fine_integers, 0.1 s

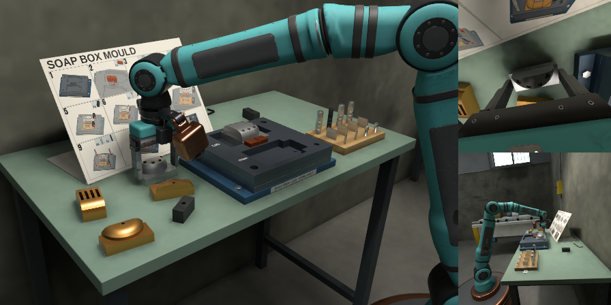R 693 358 848, 0 0 -100, -6 -100 0, 91. Camera -72 929 1332, 62 -66 -42, -72 -69 3
69343,35822,84847,-31396,864,12,9142

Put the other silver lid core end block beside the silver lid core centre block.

69327,35846,84795,-31368,867,-92,8150
